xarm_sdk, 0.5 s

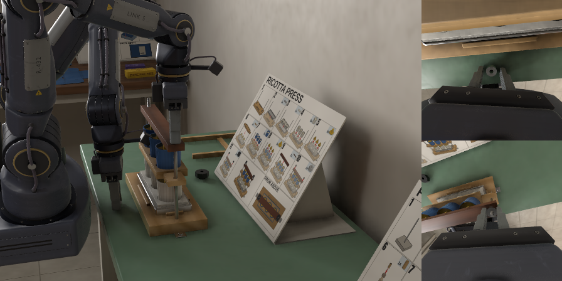R 349 -201 218, 0 0 -100, -17 -98 0, 21. L 240 -43 15, 7 -1 -100, -18 -98 0, 37. Base. Camera 61 -1455 645, 26 91 -32, 96 -28 0
right.set_servo_cartesian([349.0, -200.8, 217.5, -180.0, 0.1, -9.9])
right.set_gripper_position(165)
left.set_servo_cartesian([239.8, -43.4, 15.2, 180.0, -3.9, -10.3])
left.set_gripper_position(287)
base.move(0.0, 0.0, 0.0)

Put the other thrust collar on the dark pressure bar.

right.set_servo_cartesian([349.0, -200.8, 217.1, -180.0, 0.1, -9.9])
right.set_gripper_position(96)
left.set_servo_cartesian([239.9, -43.7, 15.4, 179.9, -4.0, -10.2])
left.set_gripper_position(94)
base.move(-0.1, 0.0, 0.0)
